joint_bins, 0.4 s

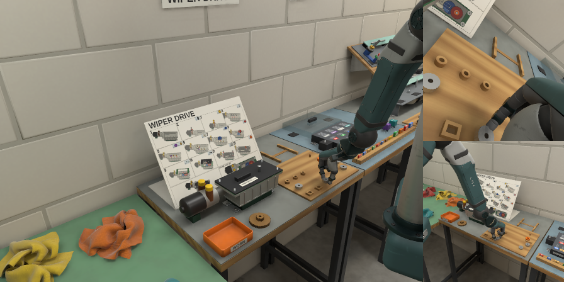R joints -51 45 117 -19 0, 382 416 884, 0 0 -100, 63 77 0, 9, tips 15 30 124, 16 64 125, 6 44 70. Torso joints 721. Base. Camera -611 208 1472, 75 52 -41, 56 -83 -4

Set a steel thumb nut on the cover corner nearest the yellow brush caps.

110 100 130 154 127 0 128 128 128 128 128 128 128 128 125 128 128 128 128
